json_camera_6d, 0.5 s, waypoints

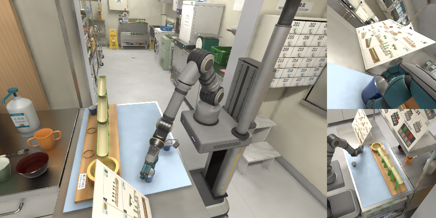R -63 271 705, -21 95 24, -38 15 -91, 45, tips 13 9 105, 18 68 105, 3 67 105. Base. Camera 651, 6 -84 -54
{"arm": {"position": [-0.063, 0.271, 0.705], "rotation": [0.900, 0.280, -0.333, -0.384, 0.148, -0.912], "gripper": 0.045, "thumb": [0.013, 0.009, 0.105], "index": [0.018, 0.068, 0.105], "middle": [0.003, 0.067, 0.105]}, "base": [0.000, 0.000, 0.000]}

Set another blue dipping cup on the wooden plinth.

{"arm": {"position": [-0.088, 0.221, 0.726], "rotation": [0.859, 0.321, -0.399, -0.449, 0.098, -0.888], "gripper": 0.027, "thumb": [0.014, 0.022, 0.103], "index": [0.017, 0.059, 0.105], "middle": [0.003, 0.061, 0.105]}, "base": [0.000, 0.000, 0.000]}
